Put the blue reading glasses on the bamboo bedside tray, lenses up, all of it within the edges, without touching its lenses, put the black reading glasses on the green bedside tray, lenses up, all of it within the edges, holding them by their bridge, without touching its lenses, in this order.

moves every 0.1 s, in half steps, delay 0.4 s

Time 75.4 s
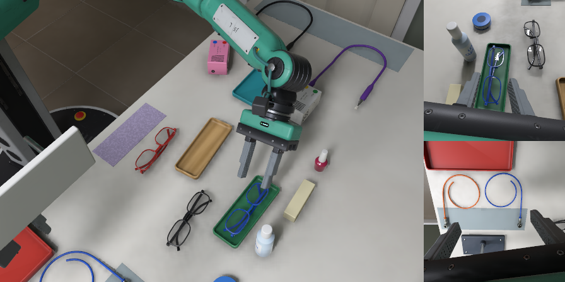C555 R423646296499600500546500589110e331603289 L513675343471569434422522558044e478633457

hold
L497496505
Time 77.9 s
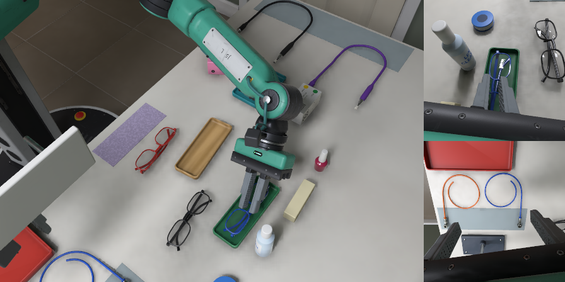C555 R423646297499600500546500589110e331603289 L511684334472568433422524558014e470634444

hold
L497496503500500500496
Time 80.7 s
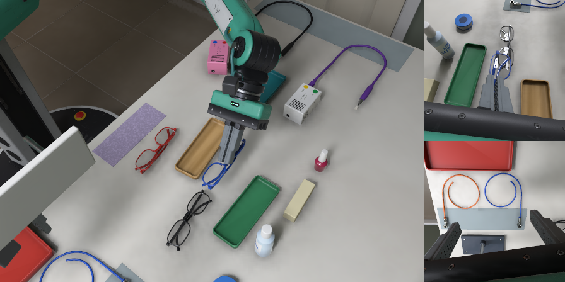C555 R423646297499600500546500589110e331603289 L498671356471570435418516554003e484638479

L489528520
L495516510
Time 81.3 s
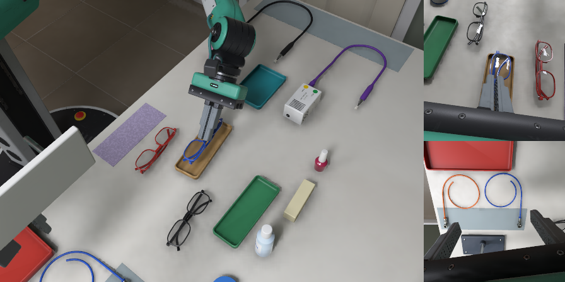C555 R423646297499600500546500589110e331603289 L489679373469571436415509552003e484643498

L500498500
L502498499
hold
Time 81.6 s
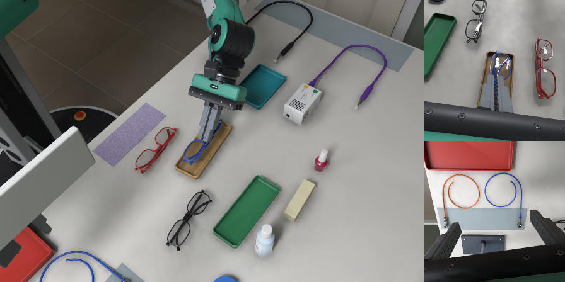C555 R423646297499600500546500589110e331603289 L489679373469571437415509552003e484644498

hold
hold
L498506504
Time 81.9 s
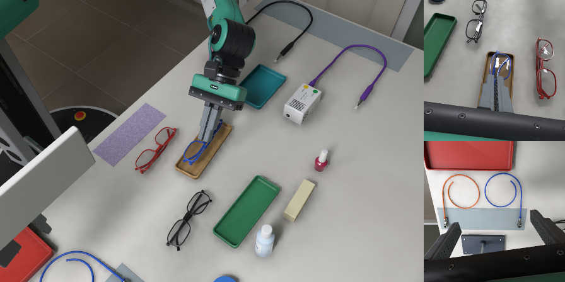C555 R423646297499600500546500589110e331603289 L489679373469571437415509552003e484644498

L498516504
L500518503498498501500
L500514503
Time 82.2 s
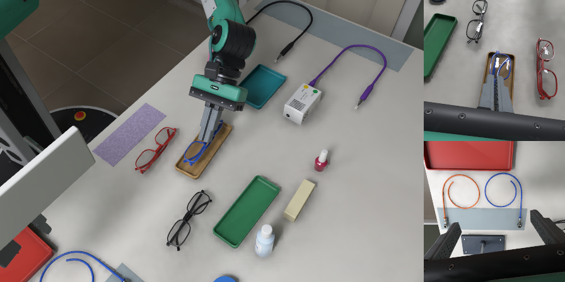C555 R423646297499600500546500589110e331603289 L489679373469571437415509552003e484644498

L498510504500500500500
L498506504
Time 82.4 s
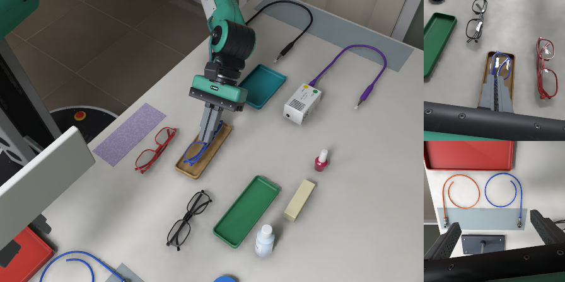C555 R423646297499600500546500589110e331603289 L489680373469571437415509552003e484644498

hold
L498502501
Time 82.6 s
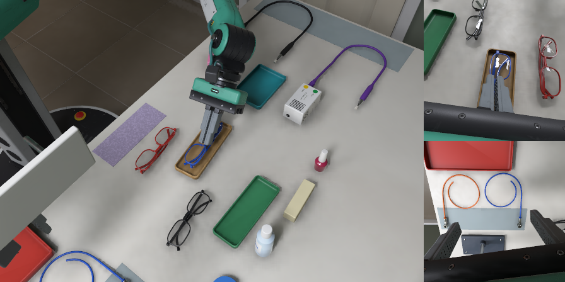C555 R423646297499600500546500589110e331603289 L489682373469570436415509551003e483645498

hold
hold
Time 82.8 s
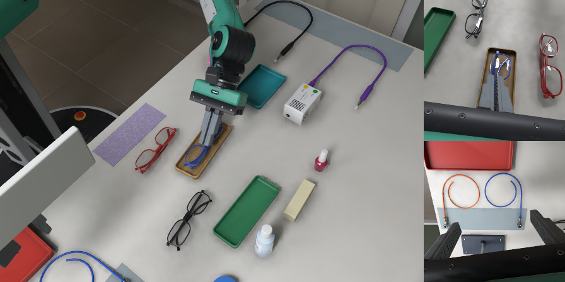C555 R423646297499600500546500589110e331603289 L489683373469570436415509551003e483646498

L500502503500500500511
hold
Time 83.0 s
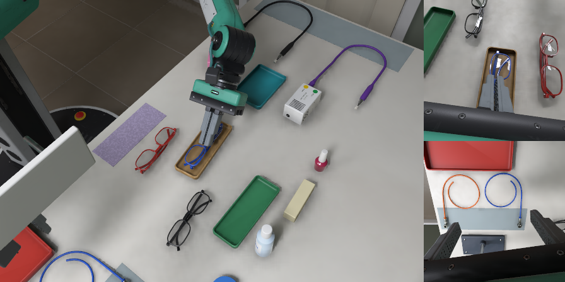C555 R423646297499600500546500589110e331603289 L489683373469570436415509551003e483646498

hold
L498496501
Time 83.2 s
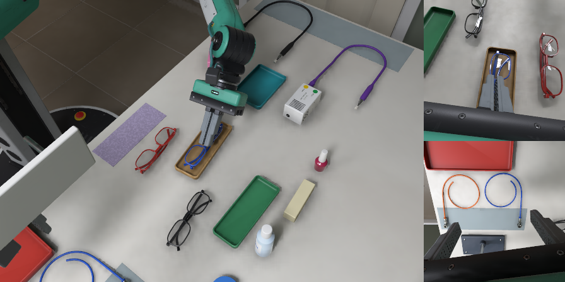C555 R423646297499600500546500589110e331603289 L489683373469570436415509551003e483646498

hold
hold
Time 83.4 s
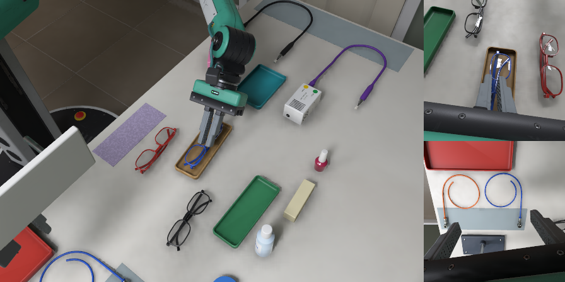C555 R423646297499600500546500589110e331603289 L489684373469570436415509551014e483646498

hold
L497482497
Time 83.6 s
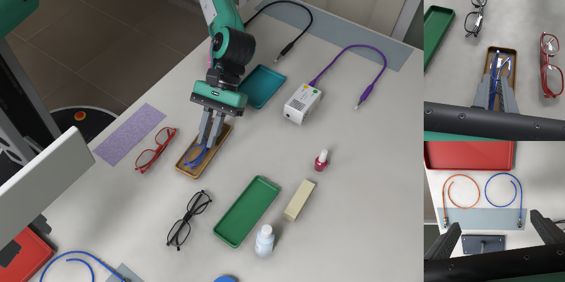C555 R423647297499600500546500589110e331603289 L489684373469570436415509551014e483646498

L495466485
L490460458499500498500
L486464432499498498530
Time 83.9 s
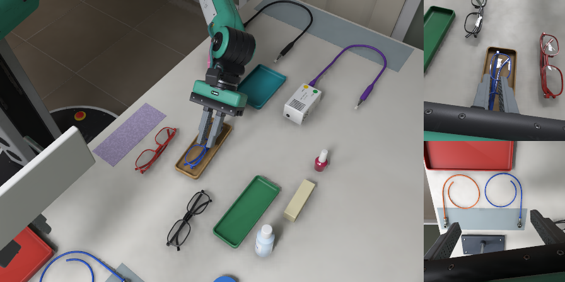C555 R423646297499600500546500589110e331603289 L489684373469570436415509551014e483646498

L482470412497498497500
L480482406498498494500
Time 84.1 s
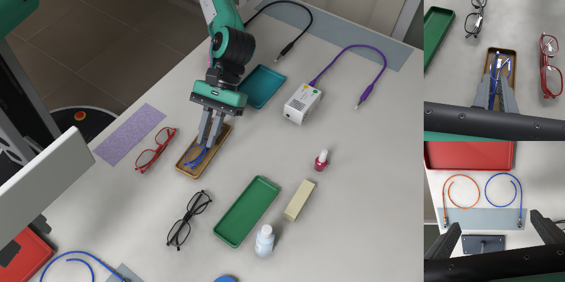C555 R423646297499600500546500589110e331603289 L489683373469570436415509551014e483646498

L481490411
L482496418496498495500
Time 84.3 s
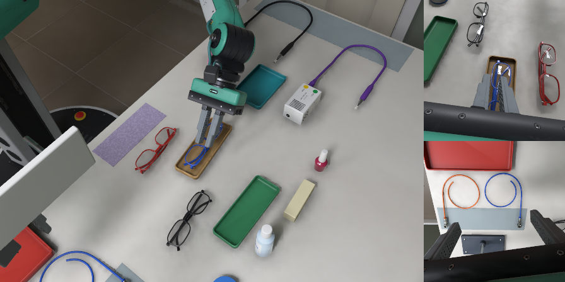C555 R423646297499600500546500589110e331603289 L488679369469570436415509551014e484644494

L488502437
L492506460
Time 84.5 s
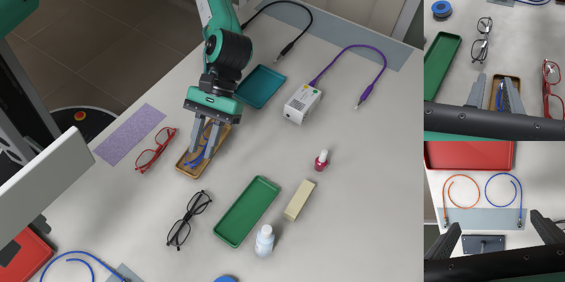C555 R423646296499600500546500589110e331603289 L486676359470570435414510551038e483642485

L496504483
L497500497
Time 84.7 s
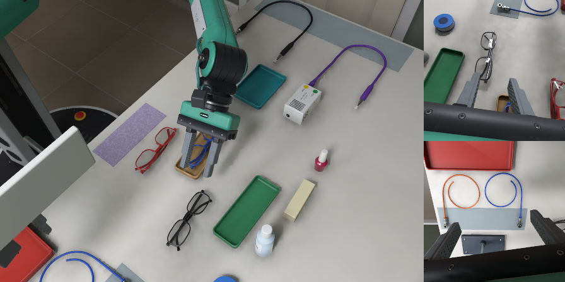C555 R423647296499600500546500589110e331603289 L484675349471570435415512551044e482641475

hold
hold
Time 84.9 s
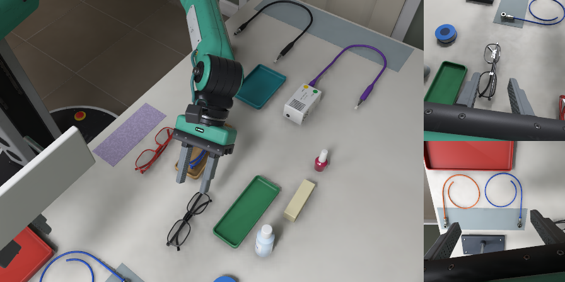C555 R423647296499600500546500589110e331603289 L483675341472570434414513550044e480640469

L491506489500500500470
L485512476
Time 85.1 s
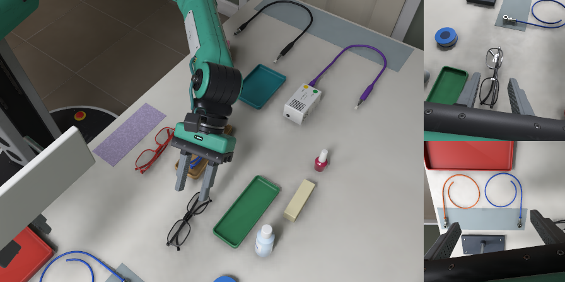C555 R423647296499600500546500589110e331603289 L483676338473570434414514550044e479640466

L481520472
L482524473500502497500
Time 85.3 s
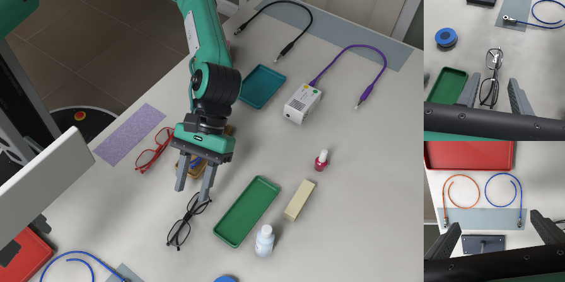C555 R423646297499600500546500589110e331603289 L483676338473570434414514550044e479640466

L488526484
L493524492
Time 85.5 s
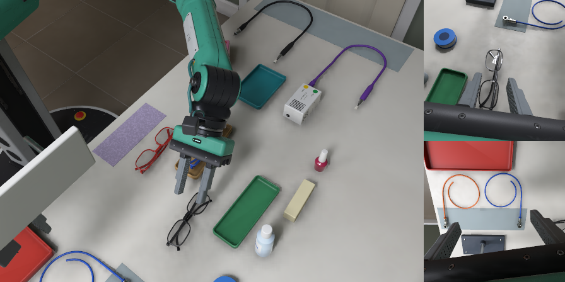C555 R423646297499600500546500589110e331603289 L481677336472570434414513550029e478640465

L497520500
L498512501
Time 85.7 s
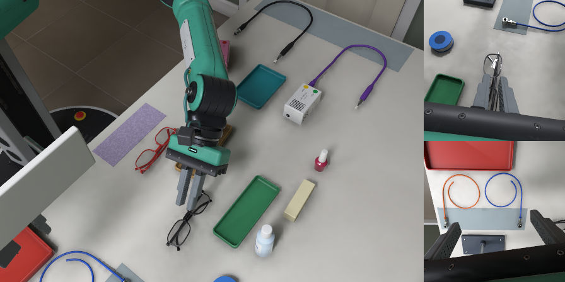C555 R423647296499600500546500589110e331603289 L480679333472570434415514550014e477641461

hold
hold
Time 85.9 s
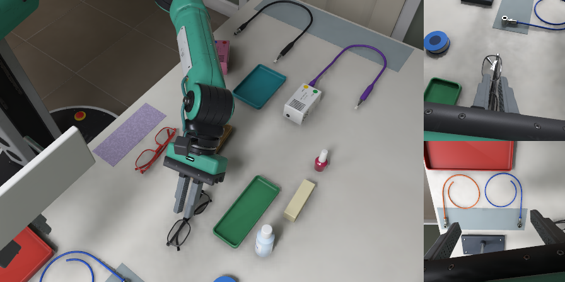C555 R423647296499600500546500589110e331603289 L479682331473570434415514551014e475642459

hold
L498498504498500501496
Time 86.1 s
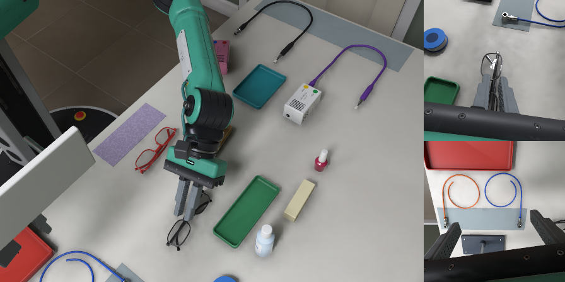C555 R423646297499600500546500589110e331603289 L478685331473570434415514551014e474643458

hold
L500498503500500500500
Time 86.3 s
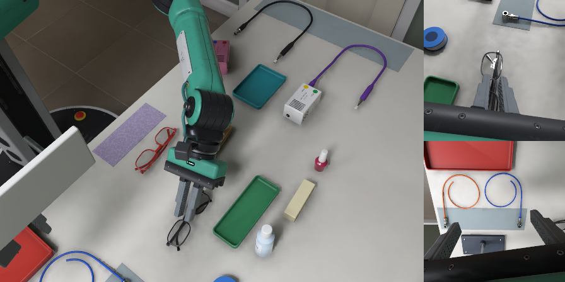C555 R423646297499600500546500589110e331603289 L478685331473570434415514551014e474644458

L498496501500500500497
hold
L498498501500500500497
